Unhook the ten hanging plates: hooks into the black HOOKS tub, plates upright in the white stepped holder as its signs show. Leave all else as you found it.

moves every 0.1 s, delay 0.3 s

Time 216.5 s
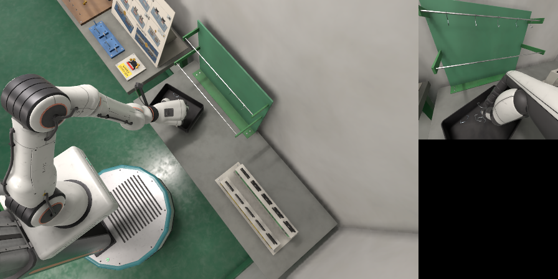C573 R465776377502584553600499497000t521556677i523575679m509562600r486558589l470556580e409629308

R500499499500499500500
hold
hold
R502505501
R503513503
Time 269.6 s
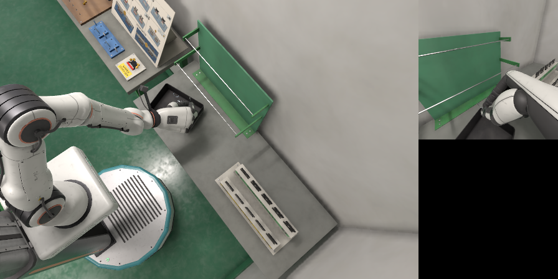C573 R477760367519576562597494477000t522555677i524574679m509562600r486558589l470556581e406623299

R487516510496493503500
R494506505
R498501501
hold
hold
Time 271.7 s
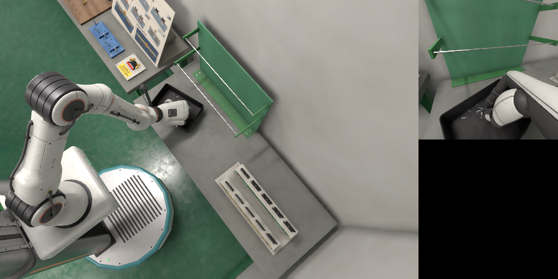C573 R466787380500585553600500500000t521552677i523575679m509562600r486558589l469556581e414638314

Ri500501499m500500502r500499502l500500502
hold
hold
hold
R498489496
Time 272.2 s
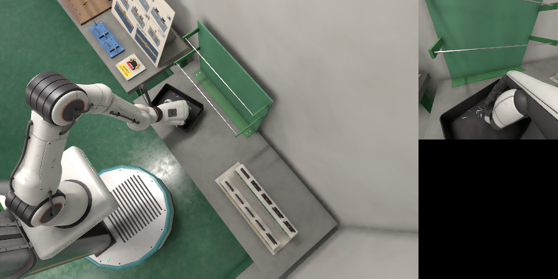C573 R466787380500585553600500500002t521549677i522584678m509562605r486557593l469556584e414638314

R496479493t500498500i499503500
R493469490500501500500t500492500i499508500
R490466489501503500500t500487500i499513500
R486467489502508499500t500483500i499516500
R482474488503513499500t500483500i499517500
R480476489504515499500
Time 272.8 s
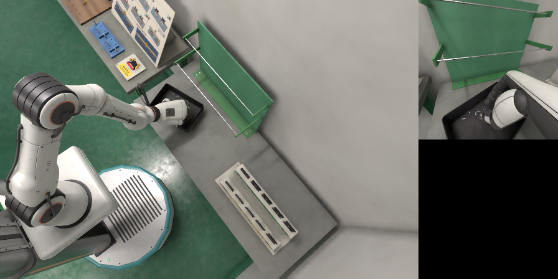C573 R464779377501585553600500499006t521547677i522586678m509562605r486557593l469556585e410631309

R480475488504516499500
R480475488504516499500i500501500
R480475488504515499500
R481477489503514499500
R483479490503513499500
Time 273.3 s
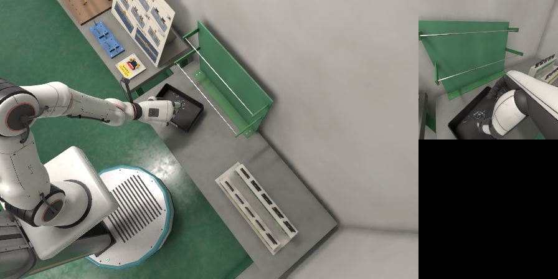C573 R456763371515581557597499476037t521526677i521607678m509562605r486557593l469556585e395621302

R487484493503510499500
R492490495502507500500
R496495498
R499498499500501500500
hold
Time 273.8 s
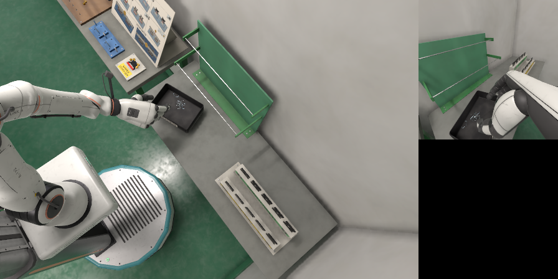C573 R447751365531577556588499453038t521525677i521607678m509562605r486557593l469556585e384615295

hold
hold
hold
hold
hold
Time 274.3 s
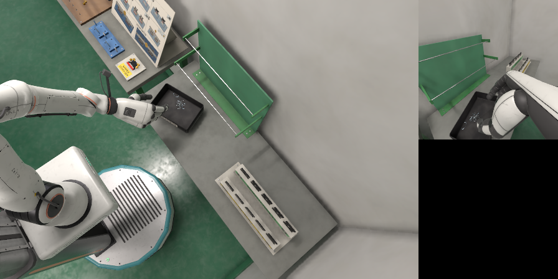C573 R446750365533577555586500450038t521525677i521607678m509562605r486557593l469556585e383615294

hold
hold
hold
hold
hold
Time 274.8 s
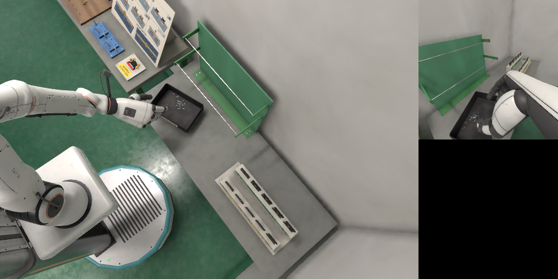C573 R446750365532577555586500450038t521525677i521607678m509562605r486557593l469556585e383615294

done
